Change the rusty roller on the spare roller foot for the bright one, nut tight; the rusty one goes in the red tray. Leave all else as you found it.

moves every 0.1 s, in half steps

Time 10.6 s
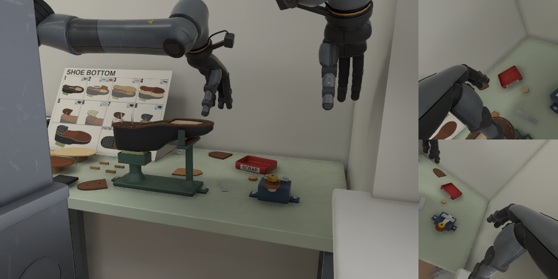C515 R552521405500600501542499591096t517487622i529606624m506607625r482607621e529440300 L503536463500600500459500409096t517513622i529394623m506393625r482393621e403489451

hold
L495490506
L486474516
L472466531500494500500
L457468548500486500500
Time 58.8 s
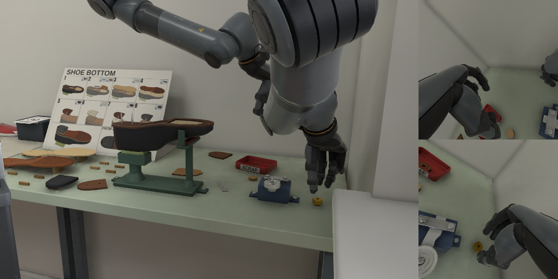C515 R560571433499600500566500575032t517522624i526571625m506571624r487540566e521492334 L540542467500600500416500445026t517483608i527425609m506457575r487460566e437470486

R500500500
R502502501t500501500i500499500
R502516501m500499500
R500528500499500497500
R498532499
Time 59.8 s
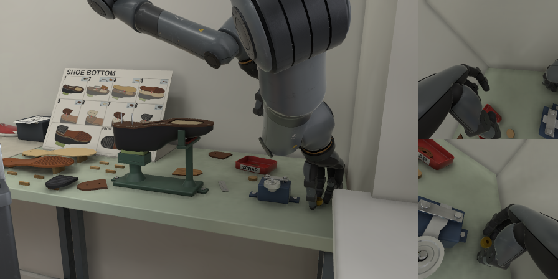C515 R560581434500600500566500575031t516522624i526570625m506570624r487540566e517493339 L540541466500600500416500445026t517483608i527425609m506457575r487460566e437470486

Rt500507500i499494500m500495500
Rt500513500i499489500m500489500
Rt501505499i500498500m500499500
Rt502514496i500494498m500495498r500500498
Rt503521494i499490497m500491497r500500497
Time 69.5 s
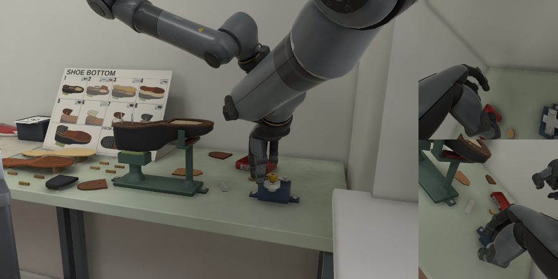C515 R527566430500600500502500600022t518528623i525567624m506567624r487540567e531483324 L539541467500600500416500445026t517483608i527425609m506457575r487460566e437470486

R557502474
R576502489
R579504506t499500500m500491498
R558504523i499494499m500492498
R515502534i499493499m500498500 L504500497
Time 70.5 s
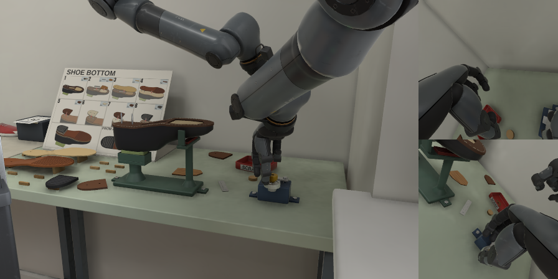C515 R527566434500600500501500600025t515525624i525566624m506566624r487540567e533483328 L540542466500600500416500446026t517483608i527425609m506457575r487460566e438470486

R488500464t504506499
R524502463t501501500
R556502475e534470489
R576502489t499499500 L505502498
R580504504m500492498
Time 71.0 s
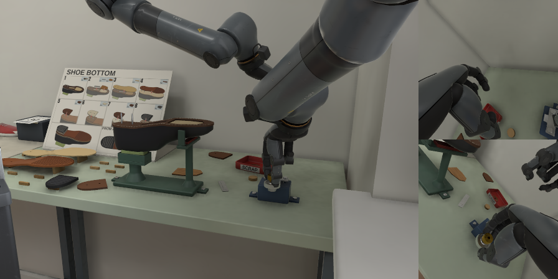C515 R536566429500600501500499600027t517527624i526574625m506569625r487540567e537479324 L539542467500600500416500445026t517483608i527425609m506457575r487460566e437470486

R557504516m500493498
R529502514i499494499m500498500
R511498510500502500500i500498500m500501500
hold
Rm500501500
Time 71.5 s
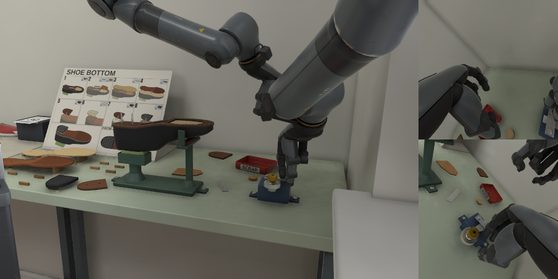C515 R542566431500600500501500600023t517527623i525566625m506567624r487540567e540477328 L540541467500600500416500445026t517483608i527425609m506457575r487460566e438470486

Ri500501500
L500500500
R498500504
R483500518
R462500533
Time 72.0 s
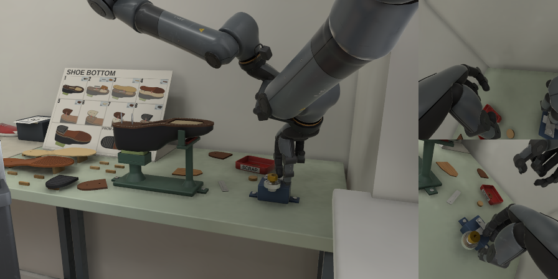C515 R540566434499600500502500600023t517527623i525567625m506567624r487540567e539478329 L540541466500600500416500445026t517483608i527425609m506457575r487460566e437470486

R442500526
R430498507
R426498488
R440496476t510511500
R487500463t504506500
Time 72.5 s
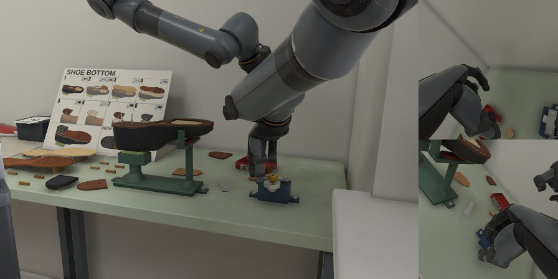C515 R526566433500600500502500600024t517526624i525567625m506567624r487540567e532484326 L540541466500600500416500445026t517483608i527425609m506457575r487460566e437470486

R525500461t500502500
R558502474t499500500
R574502493t499499500
R578504508m500492498
R556504522i500495499m500493498 L504500497
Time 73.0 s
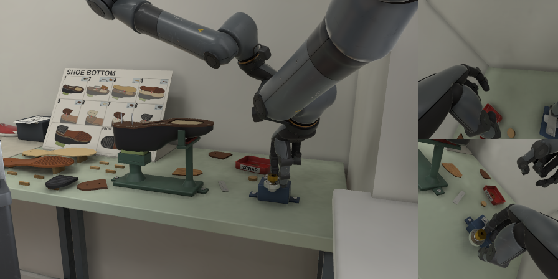C515 R540567430500600500501500600024t517527624i526569625m506567624r487540567e538478325 L539542467500600500416500445026t517483608i527425609m506457575r487460566e437470486

R512500535i499494499m500498500
R473498538i500498500m500501500
R443498526 L495500502
R428500508i500501500m500501500e470524497
R426498488e472520480
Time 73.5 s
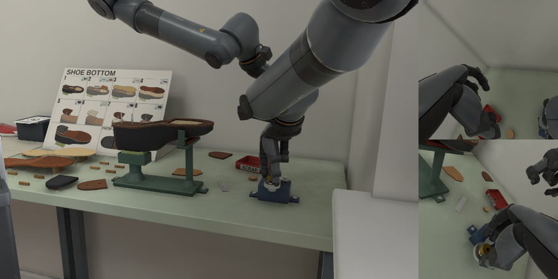C515 R533567435500600499502501600032t509518624i525566625m506567624r487540567e535481330 L540542466500600500416500446026t517483608i527425609m506457575r487460566e437470486

R440496476t509511499
R488500464t503506499 L496498503
R524500463t500502500
R556502475t499500500
R575502491t499499500 L505502498
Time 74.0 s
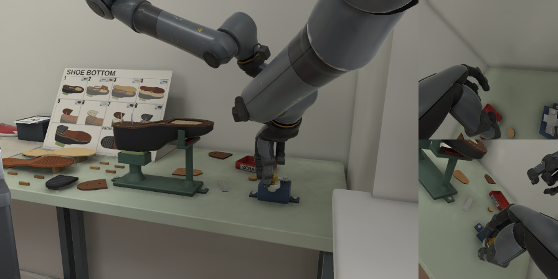C515 R529566429499600501501499600025t517528624i525567624m506573626r487540567e534481323 L539541467500600500416500445026t517483608i527425609m506457575r487460566e437470486

R579504506m500493498
R555504524m500493498
R512500535i499494499m500498500 L502500496
R474498536i500498500
R444498525m500501500 L496498500
